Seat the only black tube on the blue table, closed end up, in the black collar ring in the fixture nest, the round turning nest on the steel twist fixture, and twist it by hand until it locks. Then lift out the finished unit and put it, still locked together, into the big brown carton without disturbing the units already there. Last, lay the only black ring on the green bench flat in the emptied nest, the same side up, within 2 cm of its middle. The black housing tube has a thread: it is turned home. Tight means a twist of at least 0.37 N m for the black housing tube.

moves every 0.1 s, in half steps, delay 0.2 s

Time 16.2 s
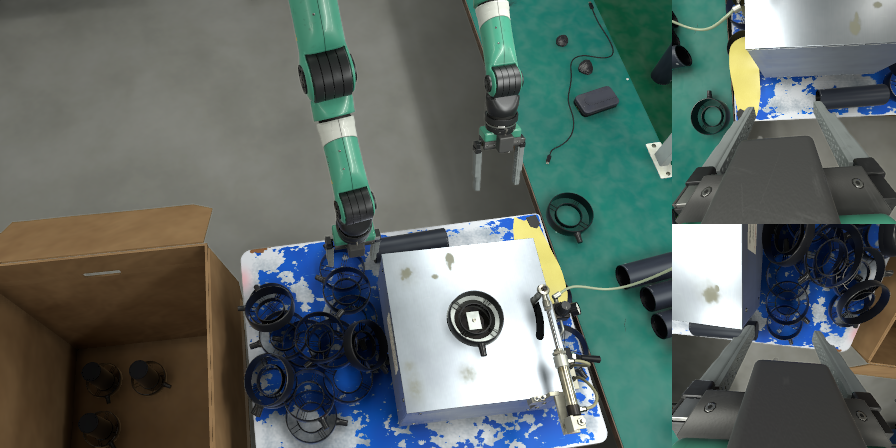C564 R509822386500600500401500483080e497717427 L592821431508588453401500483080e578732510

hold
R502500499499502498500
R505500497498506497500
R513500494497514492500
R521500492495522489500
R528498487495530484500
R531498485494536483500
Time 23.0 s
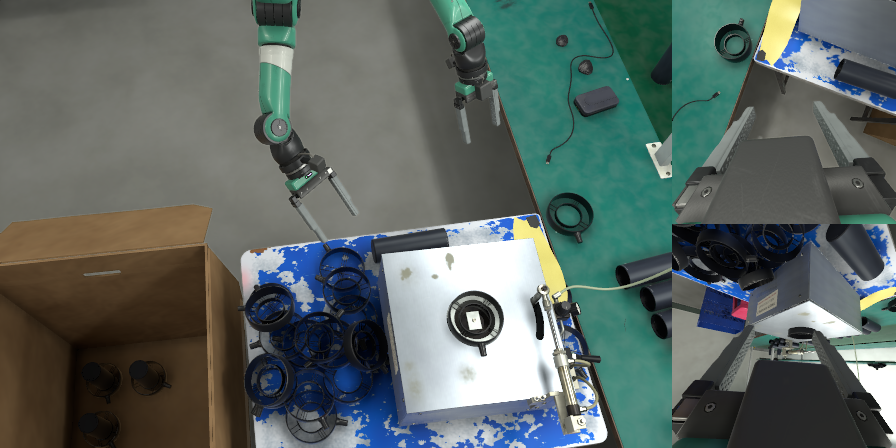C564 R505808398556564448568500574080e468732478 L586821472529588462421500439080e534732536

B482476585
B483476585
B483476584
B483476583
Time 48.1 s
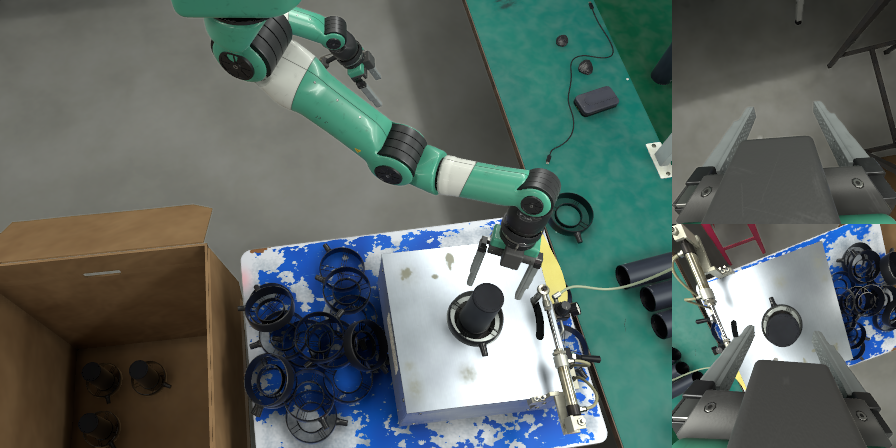C564 R574786355490595471405500531080e526734397 L530852522548588500499500400080e449765522

hold
R500502500 L500502500
R500512500e500512500 L500512500e500512500
R500526500e500526500 L500526500e500526500
R500534500e500536500 L500534500e498536501
R500528500e500532500 L500530500e498532501
L500516500
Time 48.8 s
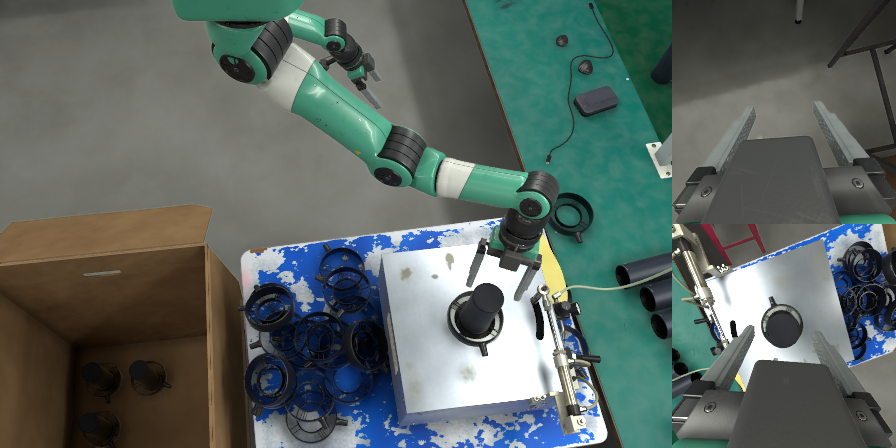C564 R574789355490595471405500531080e526735397 L530855522548588500499500400080e449767522

hold
hold
R500506500
R499512498
R501520497
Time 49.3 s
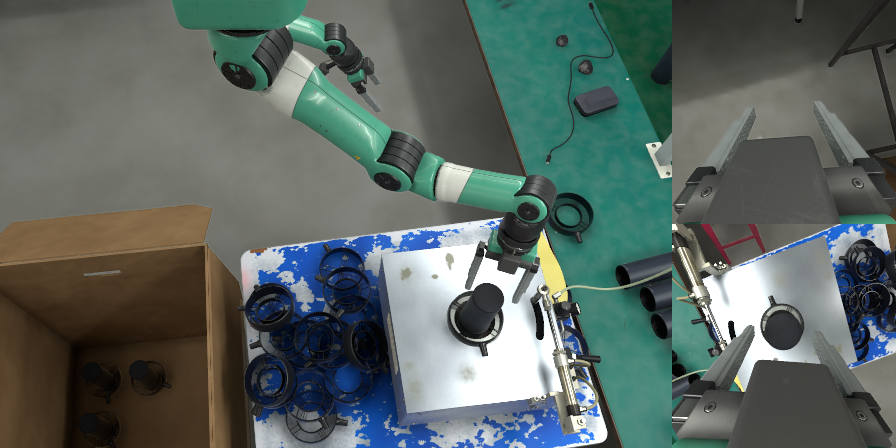C564 R574791355491595471405500531080e526739397 L530858522548588500499500400080e449771522

R501528497
R501534497
R501536497
R501534497
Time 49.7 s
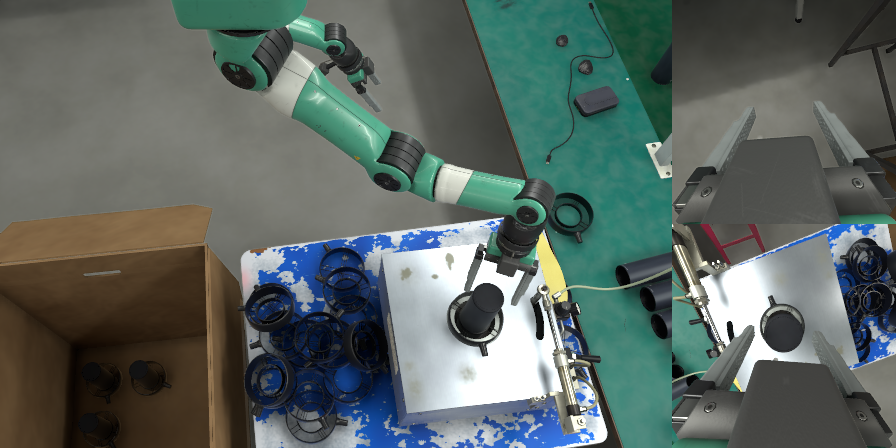C564 R574794355490595471405500531080e526739397 L530858522548588500499500400080e449771522

R502528499
R500522500
R500514500
R500508500
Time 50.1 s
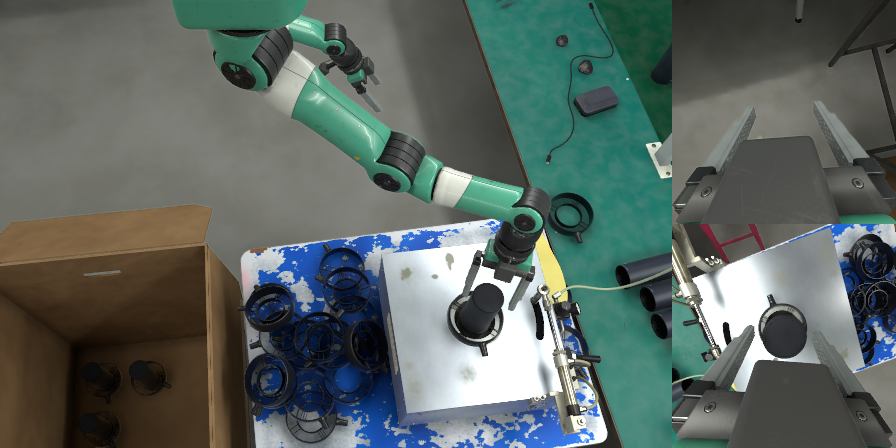C564 R574800355490595471405500531080e526739397 L530858522548588500499500400080e449771522

hold
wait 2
R500500500500500500460
R500500500500500500460
R500500500500500500460
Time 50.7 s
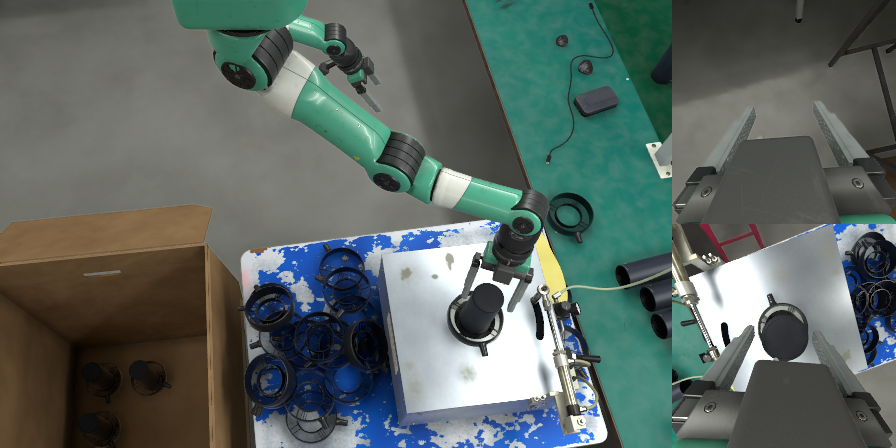C564 R574802355490595471405500531080e526739397 L530858522548588500499500400080e449771522

R500500500500500500460
R500500500500500500490
R500500500500500500490
R500500500500500500490
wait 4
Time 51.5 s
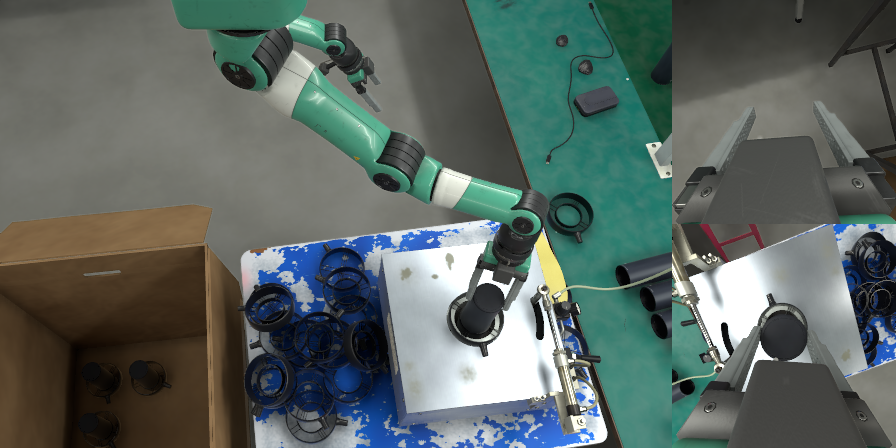C564 R574802355490595471405500531061e526739397 L530858522548588500499500400080e449771522

R500496500 L500496500
R500486500e500486500 L500486500e500486500
R500470500e500470500 L500472500e500470500
R502454499e500456500 L500454500e500454500
R500440500e500450500 L502440499e496448500
R500436500e500448500 L500438500e496446500
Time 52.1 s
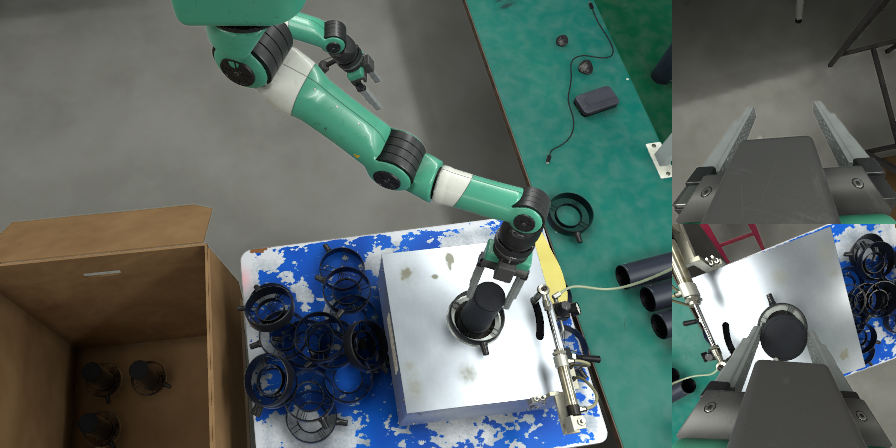C564 R574797355490595471405500531061e526736397 L530853522548588500499500400080e449767522

R500440500e500448500 L500442500e498446501
R500444500e501448502 L500446500e500448500
R500446500e501448502 L500446500e500448500
R500448500e501448502 L500448500e500448500
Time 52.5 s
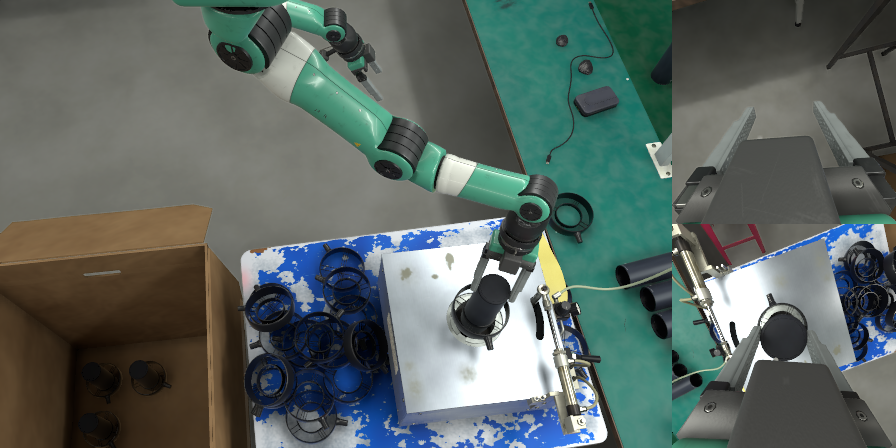C564 R574787355490595471405500531061e526727397 L530843522548588500499500400080e448757522

R500448500e500448500 L500448500e500448500
R500450500e500448500 L500450500e503448501
R500448500e500448500 L502450499e503448501
R500450500e500448500 L502452499e503448501
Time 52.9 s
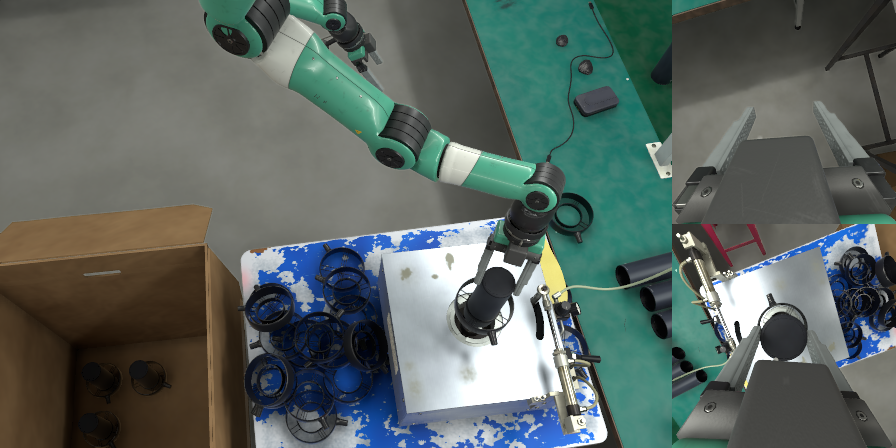C564 R574779355490595471405500531061e526720397 L530835522548588500499500400080e448751522

R500458500e500448500 L502460499e507450500
R500474500e500460500 L500474500e507462500
hold
R500496500
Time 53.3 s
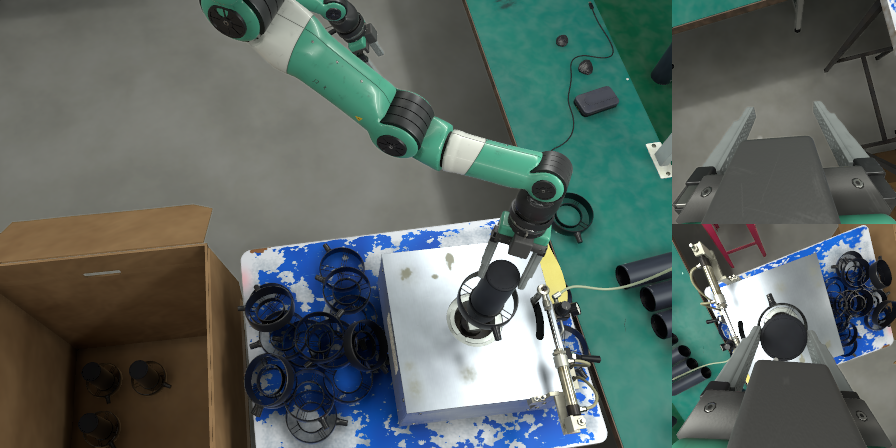C564 R574771355490595471405500531061e526709397 L530827522548588500499500400080e449740522

hold
hold
B499500500
B493499501
B483498502
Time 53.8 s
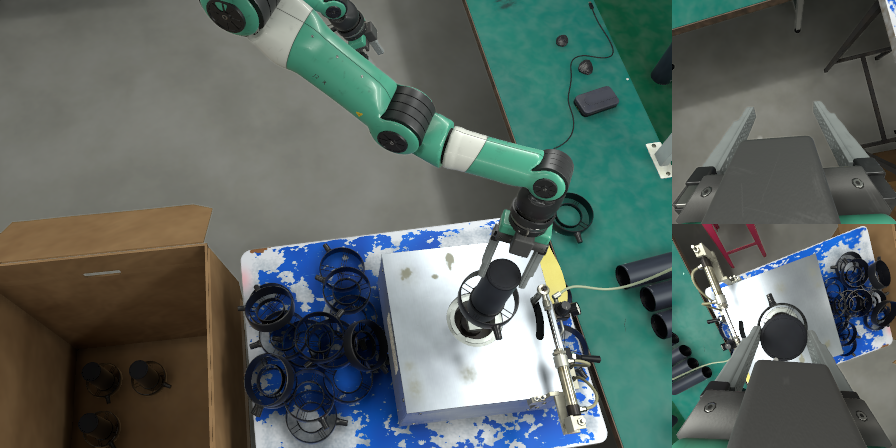C564 R574770355490595471405500531061e526708397 L530827522548588500499500400080e449739522

B470496503
B459494504
B450492506
B443492507
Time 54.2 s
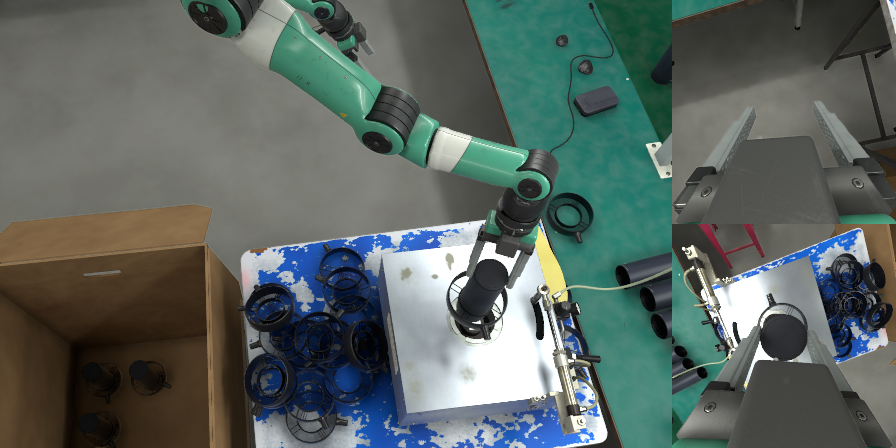C564 R566770354491595471405500530061e520708396 L521827521548588500500500400080e442739522

B438491507
B434491507
B434490507
B435491507
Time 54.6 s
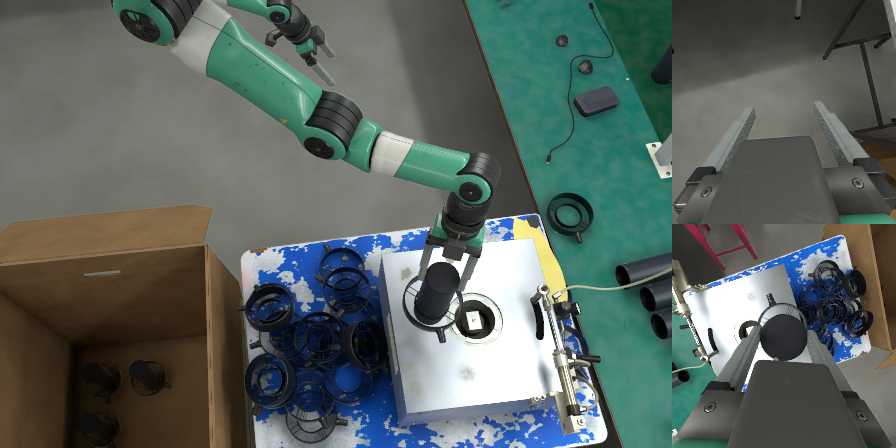C564 R540770352491595471404500528061e491708393 L491827518548588501502500400080e410739517

B439491507
B445492506
B454493505
L503498501 B463495504
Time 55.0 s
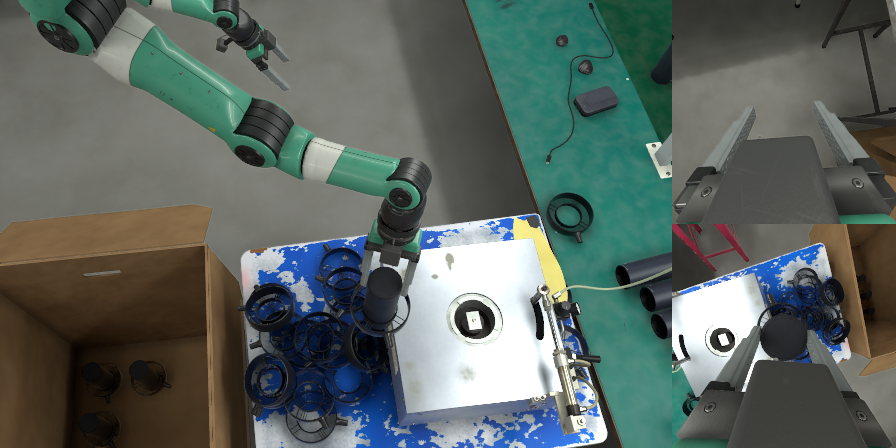C564 R518771351492595471404500526061e471708391 L466827515548588502504500400080e389739513

B474496503
B485498502
hold
hold
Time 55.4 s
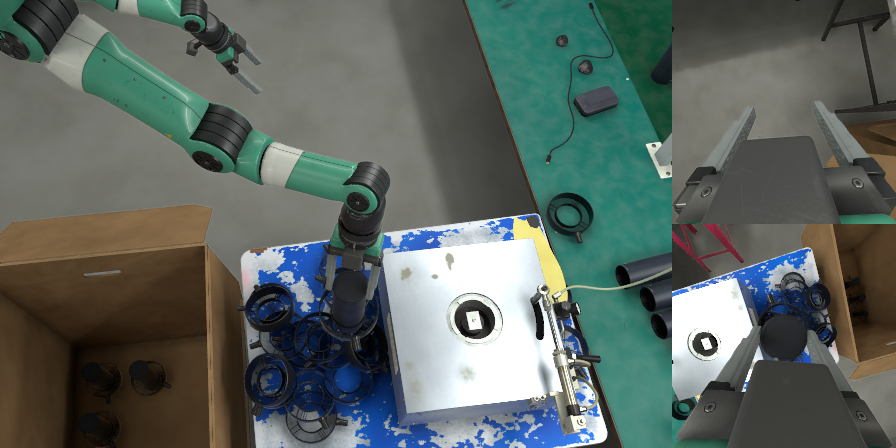C564 R505771349492595470403500525061e455708389 L451827513548588502505500400080e371739509

hold
hold
hold
R494508506
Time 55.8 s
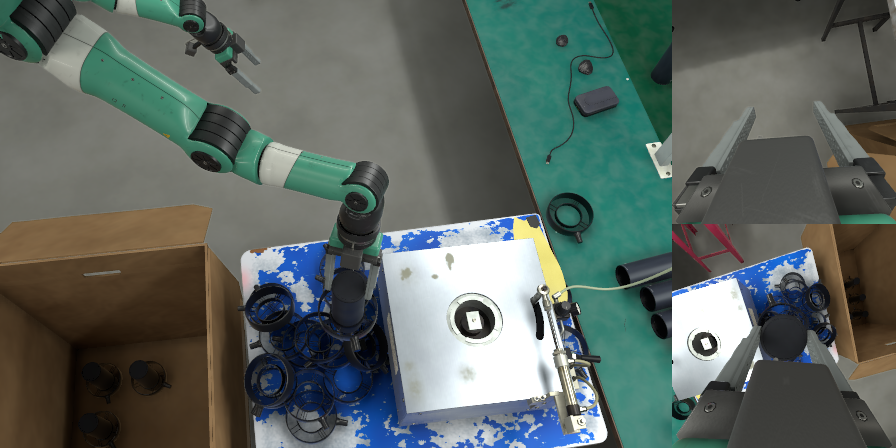C564 R505770349492595470403500525061e455708389 L451826513548588502505500400080e370739509

R485518514500498500500
R473534531500496500500
R463548550500492500500
R455560571500486500500
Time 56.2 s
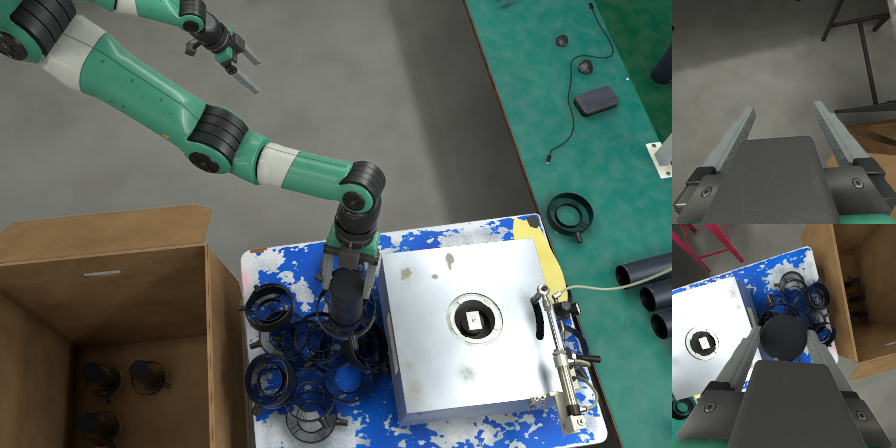C564 R503773351493595470403500524061e452712390 L451826513548588502505500400080e370739509

R451564587500482500500
R451560602500478500500
R453554610501474502500
R452548615501472502500
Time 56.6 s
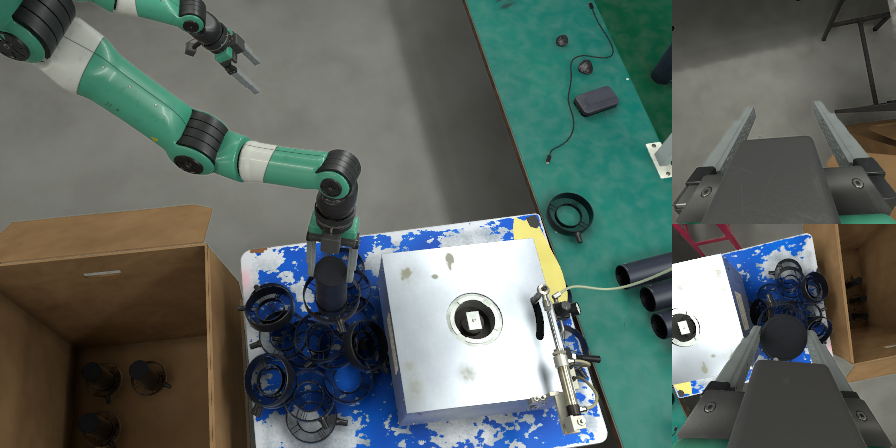C564 R495783365496595469401501515061e440726399 L451826513548588502505500400080e370739509

R450544616501468502500
R448538616500466500500
R445534615500464500500
R440528616501462502500
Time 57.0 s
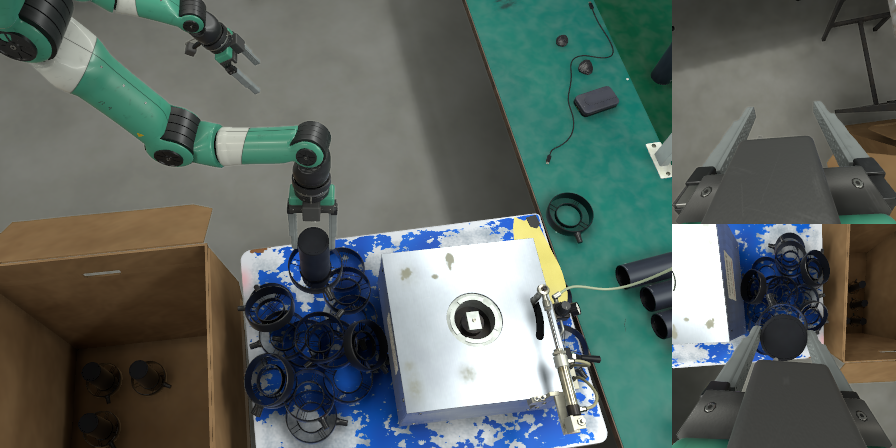C564 R488790382500595469400500499061e430733406 L451826513548588503505500400080e370739509

R435526611501460502500
R429524609501458502500
R423522603501458502500
R419518596501456502500
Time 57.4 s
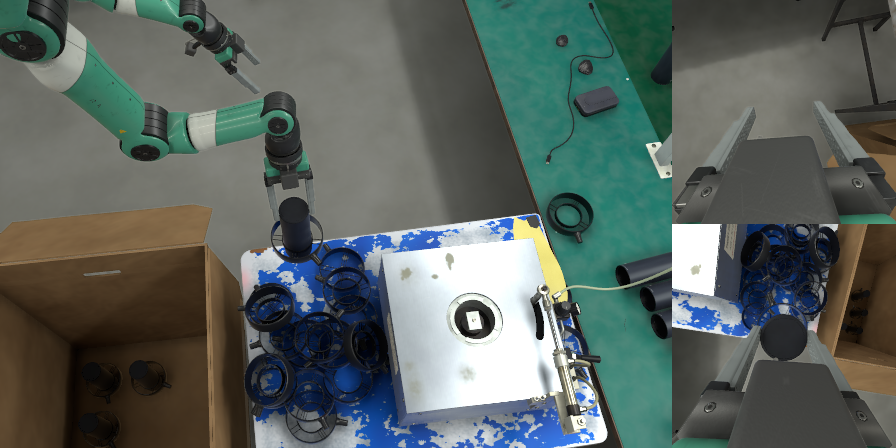C564 R476796404508595470404500473061e412740413 L451826513548588503505500400080e370739509

R416514588503454501500
R412512579503454501500
R411510568501454502500
R409508558500454500500
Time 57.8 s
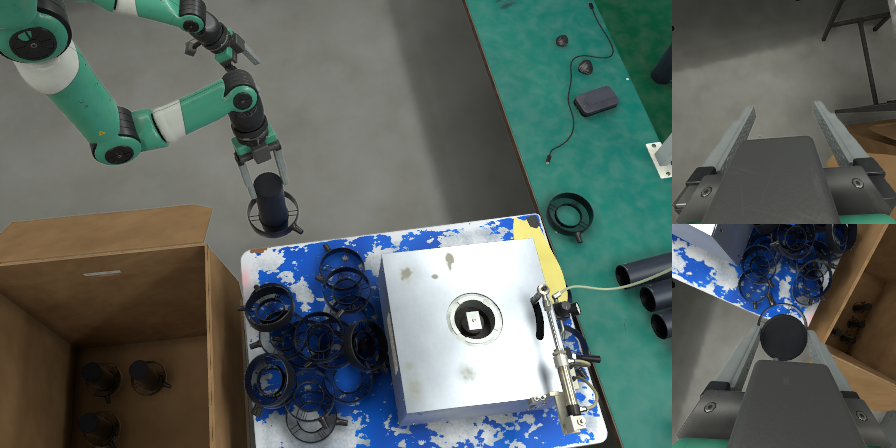C564 R463798418515595473412500452061e401742413 L451826513548588502505500400080e370739509

R408506546500452500500
R408506534501452502500
R408504523501452502500
R409502505501454502500
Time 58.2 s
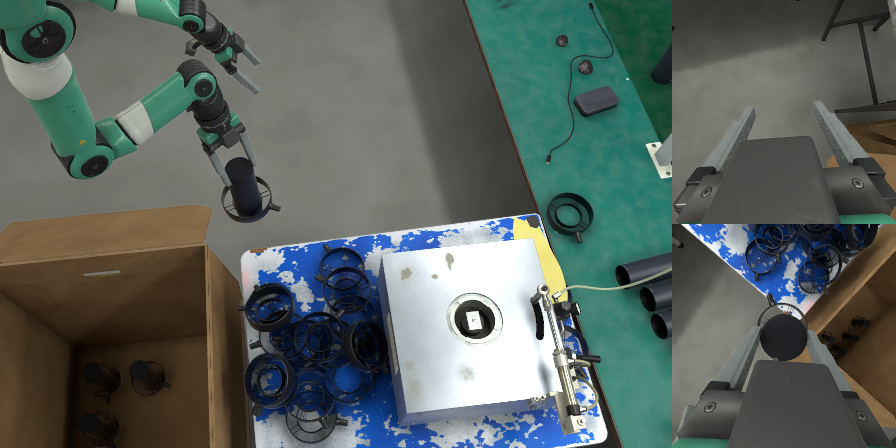C564 R445800428523595479432500427061e386741403 L451826513548588502505500400080e370739509

R409500486501456502500
R413498463501460502500
R415498440498468501500
R423500416498478501500
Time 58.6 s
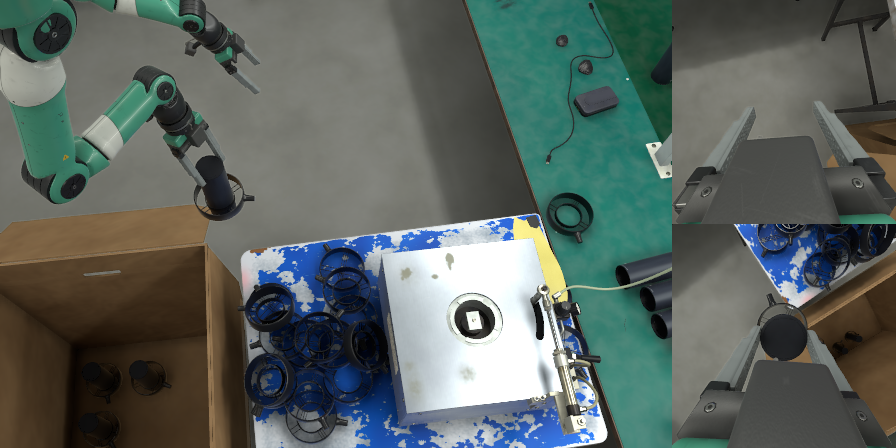C564 R430800427528595486453501412061e379736387 L451826513548588502505500400080e370739509

R431506397498486501500
R435516390
R438526386500500500500e468418411
R441540388498506501500
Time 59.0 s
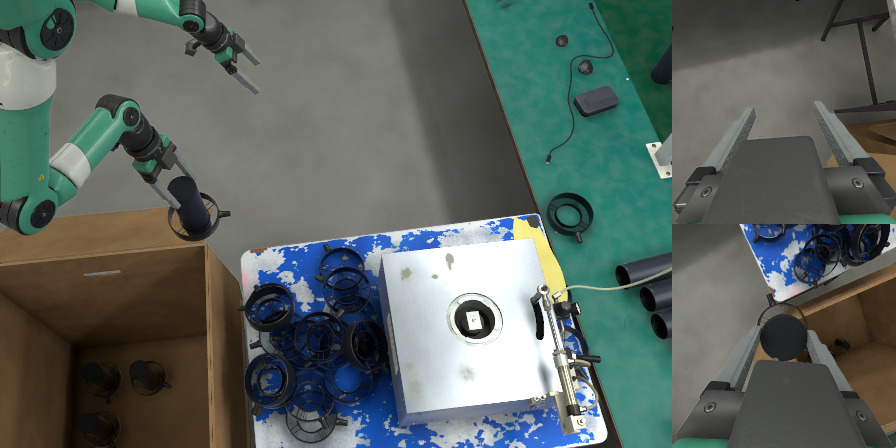C564 R417801411529595489463500407061e372724368 L451826513548588502505500400080e370739509

R443552391498512501500
R447566396498522501500
R447574401500530500500
R449582407500536500500
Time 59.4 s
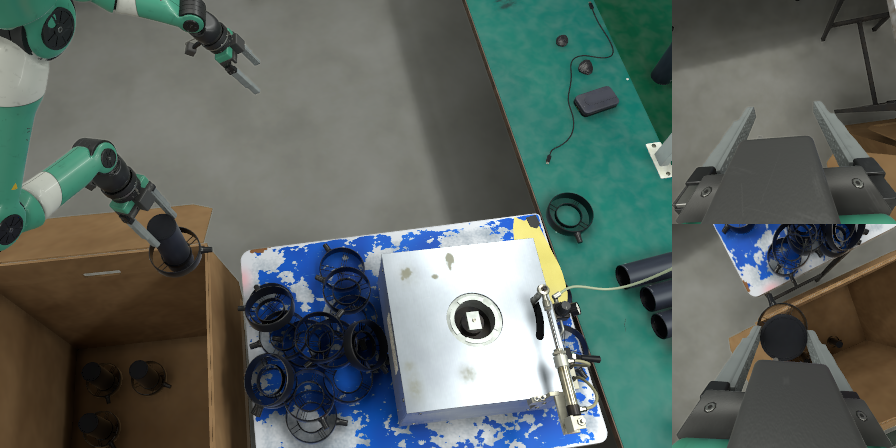C564 R408809392528595487457500410061e368714358 L451826513548588502505500400080e370739509

R450586413500542500500
R452592424498544501500
R456596433499546503500
R462602451499546503500
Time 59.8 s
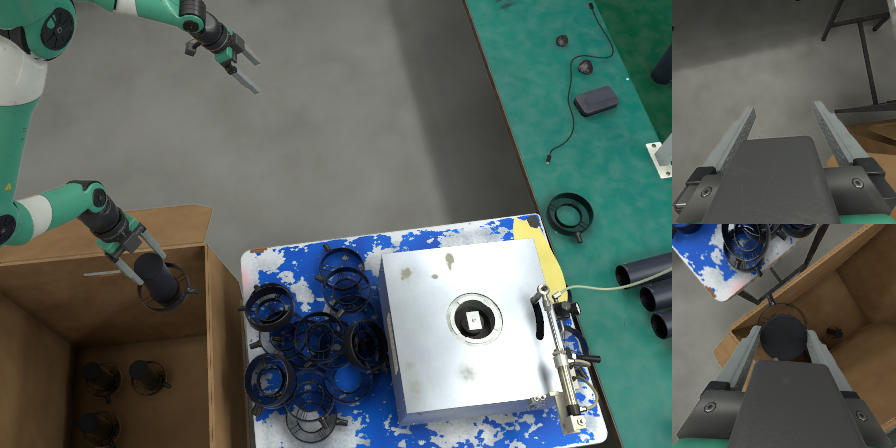C564 R401822379525595482440501420061e368714358 L451826513548588502505500400080e370739509

R471606466500544500500
R483604487500536500500
R492594503498528501500
R499572513498518501500
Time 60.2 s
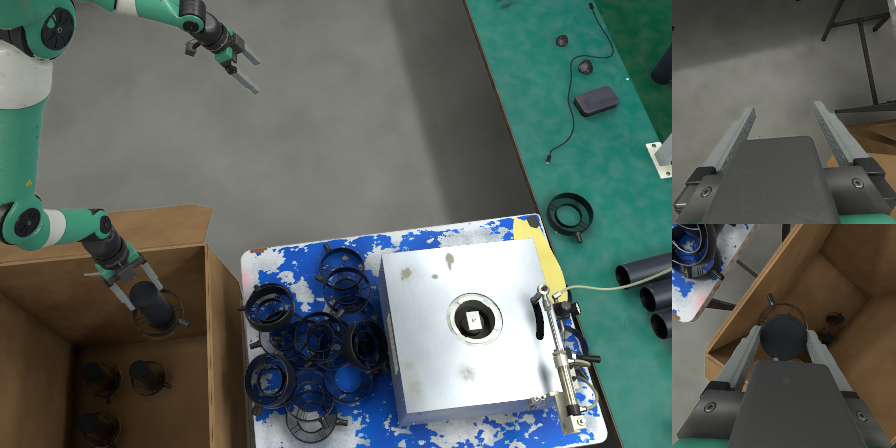C564 R395840370520595476422501438061e372722365 L451826513548588502505500400080e370739509

R502548515498512501500
R501526509
hold
R500502500
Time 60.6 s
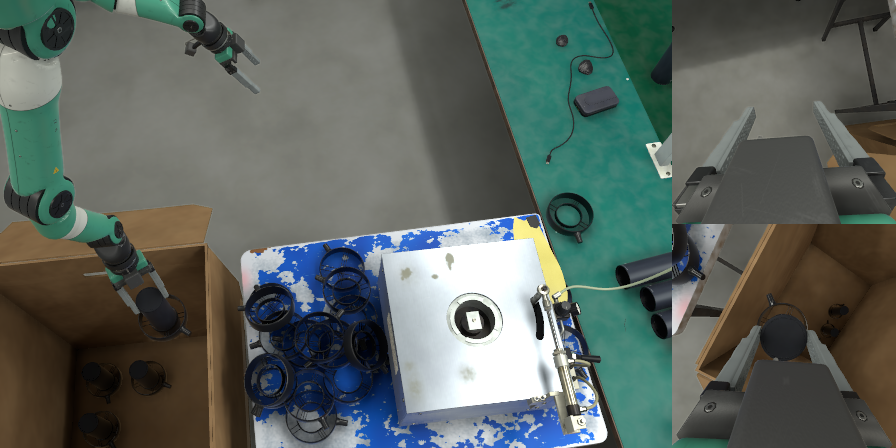C564 R395852373517595474415500447061e378733379 L451826513548588502505500400080e370739509

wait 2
R500500500 L500502500
R500506500e501506497 L500508500e500508500
R500516500e501516497 L500516500e500518500
R500528500e500528496 L500528500e500528500
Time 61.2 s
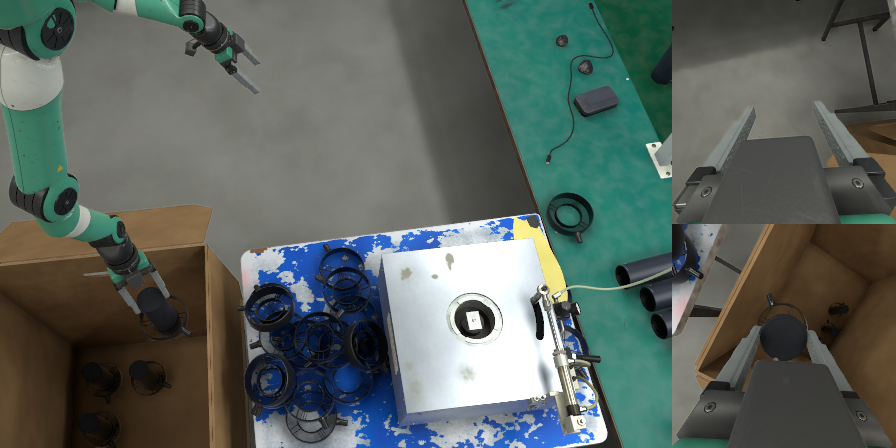C564 R395853373516595473415500447061e379734381 L451827513548588502505500400080e370739509

R500538500e500538496 L500538500e498538501
R500548500e501546497 L500548500e500548500
R500556500e502554503 L500556500e502554499
R500564500e507560512 L500564500e506556501
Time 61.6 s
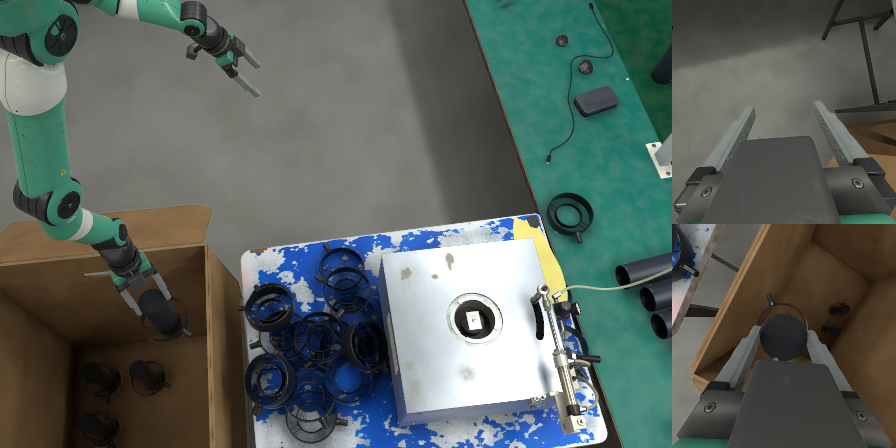C564 R395857373516595473415500447061e380738381 L451831513548588502505500400080e370743509

R500564500e507560512 L500562500e504556500
R500560500e505558508 L500560500e503554501
R500556500e502554503 L500556500e503554501
R499554498e500552500 L500554500e500554500
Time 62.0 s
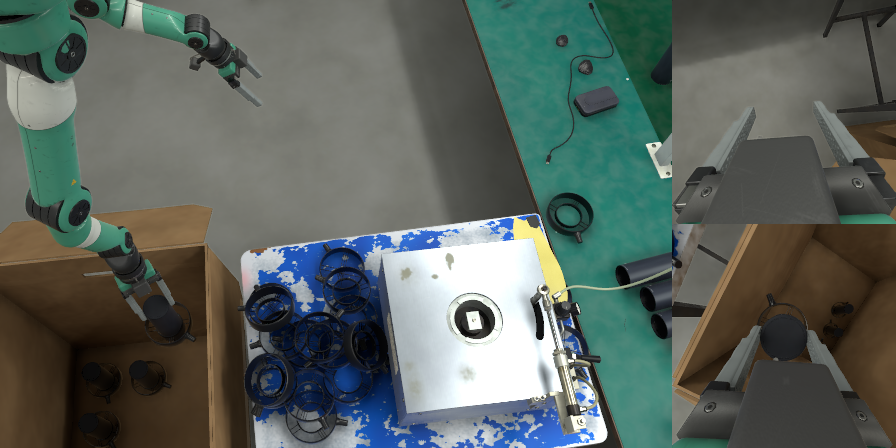C564 R395869373516595473415500447061e381751383 L451842513548588502505500400080e371755509

R499554498e500554500 L500554500e500554500
R499552498e498552494 L500552500e498554501
R500552500e500552496 L500552500e500554500
R500554500e500554500 L500554500e500554500
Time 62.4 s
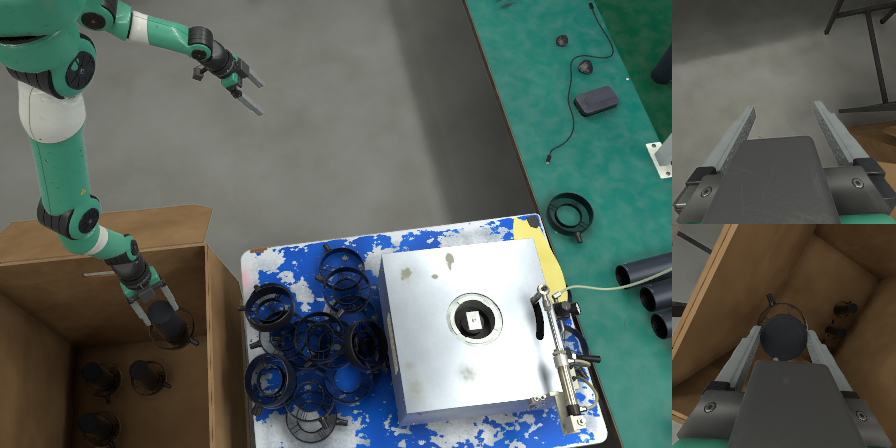C564 R395877373516595473415500447061e381758383 L451851513548588502505500400080e371762509

R500554500e499552498 L500554500e500554500
R500554500e499554498 L500556500e500554500
R500556500e500554500 L502556499e501554502
R500554500e499552498 L499554498e500554500
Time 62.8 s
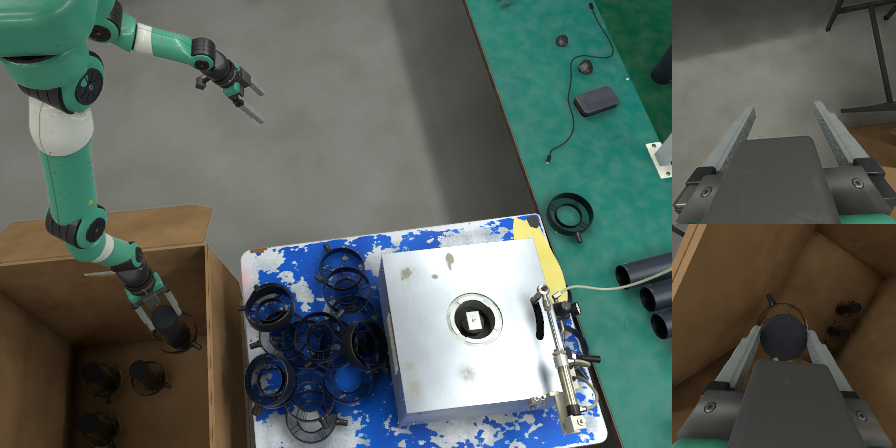C564 R395888373516595473415500447061e381769383 L451861513548588502505500400080e371774509

R500554500e499554498 L500554500e500554500
R500554500e499554498 L500554500e500554500
R499554498e500554500 L500556500e500554500
R500554500e500554500 L500554500e500554500
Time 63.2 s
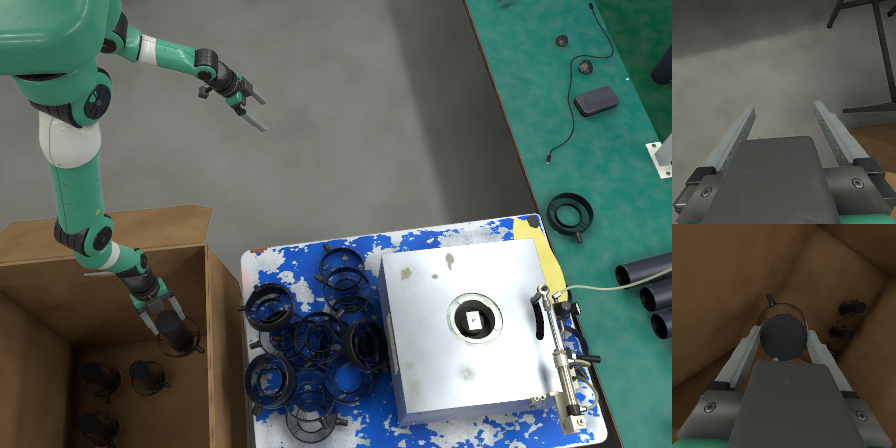C564 R395896373516595473415500447061e381776383 L451869513548588502505500400080e371781509

R500554500e499552498 L500552500e500554500
R500554500e500554500 L500554500e500554500
R500552500e498552497 L500552500e500554500
R500552500e498552497 L500552500e500554500
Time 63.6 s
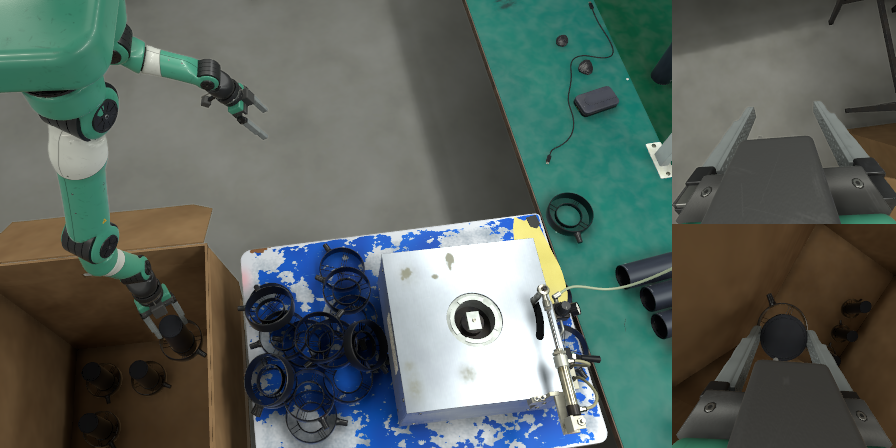C564 R395905373516595473415500447061e381786383 L451879513548588502505500400080e371790509

R500552500e498552497 L500552500e500554500
R500554500e499552498 L500554500e500554500
R500554500e499552498 L500554500e500554500
R500550500e497550492 L500550500e498554501
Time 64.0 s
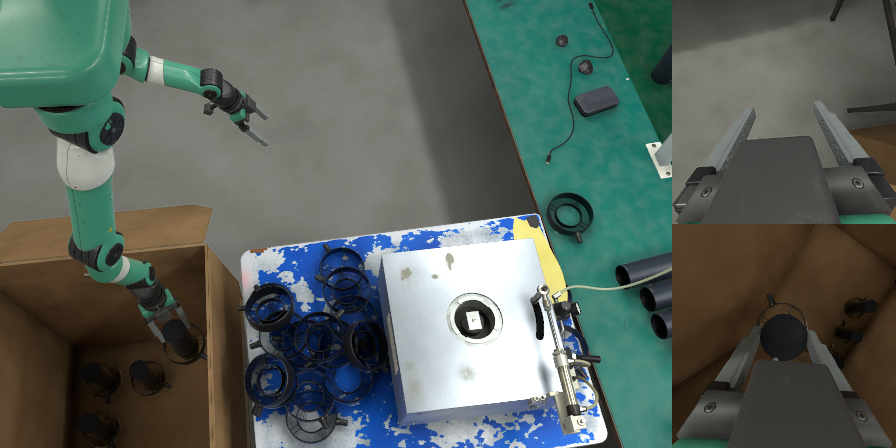C564 R395916373516595473415500447061e381797383 L451889513548588502505500400080e371802509

R500542500e491544482 L500544500e493552500
R500532500e491534482 L499534498e493542500
R500522500e495524489 L499522498e496528500
L500512500
